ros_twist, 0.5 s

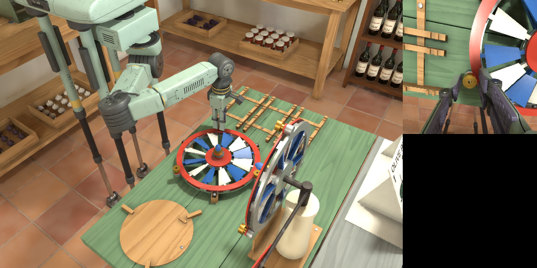R 551 18 73, 0 0 -100, 14 -99 0, 31. Base. Camera 1052 -776 907, -44 58 -69, 82 56 -5

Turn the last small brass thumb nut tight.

twist: {linear: {x: 0.001, y: 0.000, z: -0.002}, angular: {x: -0.01, y: -0.01, z: 2.14}}
gripper: {position: 0.031}
cmd_vel: {linear: {x: 0.000, y: 0.000}, angular: {z: 0.000}}
